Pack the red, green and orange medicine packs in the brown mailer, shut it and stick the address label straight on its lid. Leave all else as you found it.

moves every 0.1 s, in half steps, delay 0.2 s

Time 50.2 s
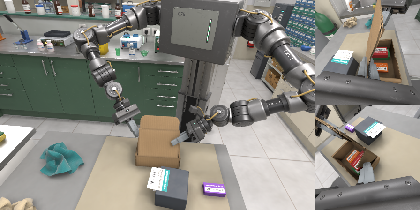C533 R484637400551571451431500428000e414561480 L519635391417552479505545589006e632572387

R500514518 L499518520460500500500
R501516516 L500518518464500500500
R501514512e500504504 L502516514469500500500
R501514507 L501512512476500499500
R501508503 L499508506487500498500
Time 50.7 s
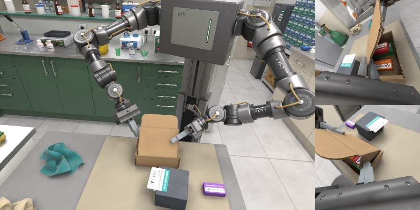C533 R484641405551571451431500428000e413563483 L519638395417541462505573568006e631587395

L498506504
hold
L499504502500500500500
hold
hold
R477488497500498500535
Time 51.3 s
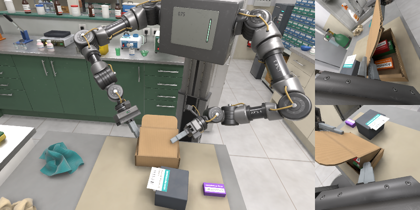C533 R484642405551571451431500428000e414564483 L519639396417539460504577564006e630589397

R453474495500496500500
R455448491495486506500
R477428488489474513500
R511412487484464519500e495428475
R540412491481456524500e505426462
